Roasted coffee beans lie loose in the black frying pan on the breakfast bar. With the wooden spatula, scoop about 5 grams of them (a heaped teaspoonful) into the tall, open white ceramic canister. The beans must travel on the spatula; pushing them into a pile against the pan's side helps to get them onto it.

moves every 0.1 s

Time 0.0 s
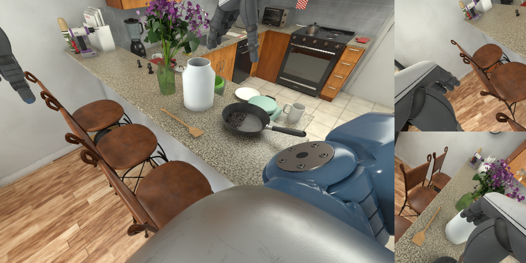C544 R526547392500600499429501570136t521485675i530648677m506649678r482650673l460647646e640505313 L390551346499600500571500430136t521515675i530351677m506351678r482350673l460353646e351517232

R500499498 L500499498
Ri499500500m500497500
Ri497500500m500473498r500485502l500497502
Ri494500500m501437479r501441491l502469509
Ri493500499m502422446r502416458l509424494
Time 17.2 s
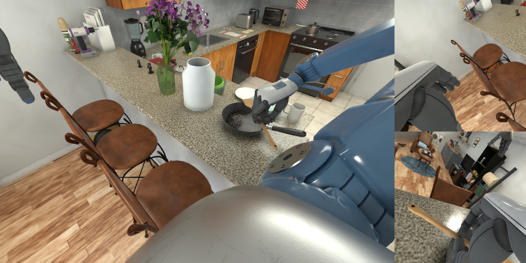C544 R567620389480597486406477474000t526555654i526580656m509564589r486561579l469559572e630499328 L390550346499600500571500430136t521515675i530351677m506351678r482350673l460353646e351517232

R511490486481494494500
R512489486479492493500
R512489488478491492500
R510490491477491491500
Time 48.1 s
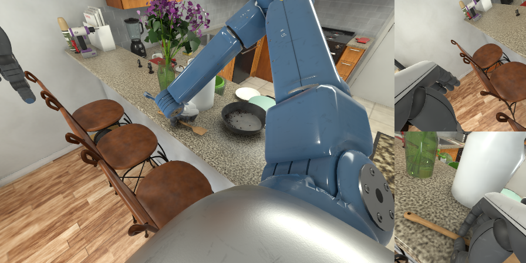C544 R475644418480596519555495583000t525555654i526580656m509564589r486561579l469559572e554512385 L391551346499600500571500430136t521515675i530351677m506351678r482350673l460353646e352517232

R500499498t500501499i500499499
Rt500499500i500501500
hold
Rt500498500i500501500
Ri500502500
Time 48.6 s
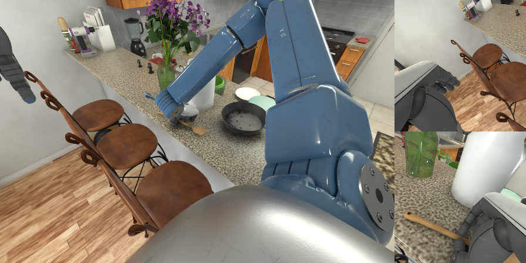C544 R475644418480596519555495583000t525553654i526582656m509564589r486561579l469559572e554512385 L391551346499600500571500430136t521515675i530351677m506351678r482350673l460353646e352517232

Rt500495500i499505500
Rt500491500i499509500m500498507r500500504l500499502
Rt500492501i499506501m500499508r500499506l501497508
Rt499494501m500499508r500495507l501498505
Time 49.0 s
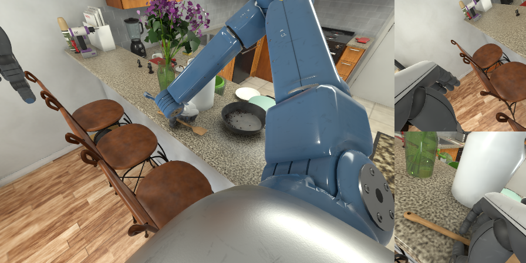C544 R475644418480596519555495583009t525545654i525590656m509563595r486560584l469557577e554513385 L391551346499600500571500430136t521515675i530351677m506351678r482350673l460353646e352517232

Rt499497501m500500509r500497508l501498508
Rt499497501m500500508r500500505l501499506
R500497499m500498505r500501505
R500494499m500500503r500500503
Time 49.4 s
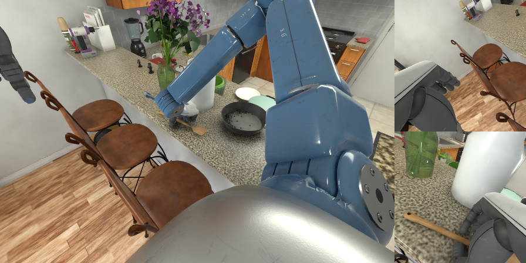C544 R475643418480596519555495583011t524543655i525590657m509561604r486558591l470556584e554512385 L391551346499600500571500430136t521515675i530351677m506351678r482350673l460353646e352517232

R500488498m500500502l500500501
R500479498t500501500r500499502
R499471496
R497465493
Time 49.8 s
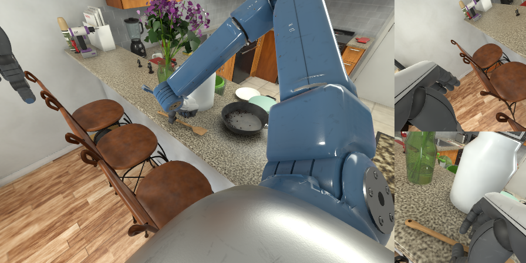C544 R475634417480596519555495583011t524543655i525590657m509562605r486557594l469556584e558509383 L391551346500600500571500430136t521515675i530351677m506351678r482350673l460353646e352517232

R495462489t500498500i499503500
R491458485t500494500i499506500
R489456483t499490500i499509499
R487456481
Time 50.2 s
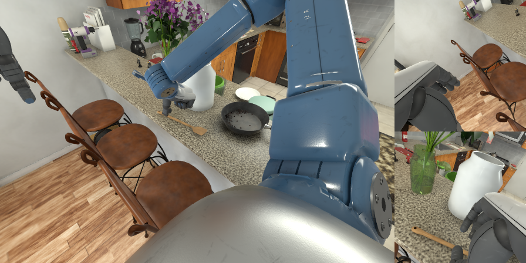C544 R472618412480596519555495583022t524536655i524597656m509562605r486557594l469556584e561501378 L391551346499600500571500430136t521515675i530351677m506351678r482350673l460353646e352517232

R488460481i499504500
R489466483e498493496
R493474486e502503501
R496484491e500504502
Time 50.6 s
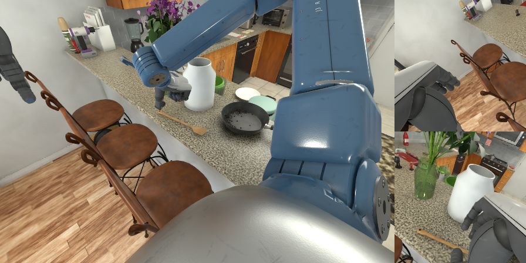C544 R468605406480596520555494583026t523533655i523599656m509562605r486557594l469556584e562496376 L391551346500600500571500430136t521515675i530351677m506351678r482350673l460353646e352517232

R497491495e497501501
R498495497
hold
hold
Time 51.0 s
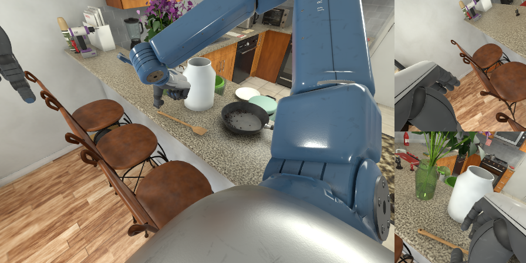C544 R467603405480596519555495583026t523533655i523599657m509562605r486557594l469556584e563496375 L391550346499600500571500430136t521515675i530351677m506351678r482350673l460353646e352517232

hold
hold
hold
hold
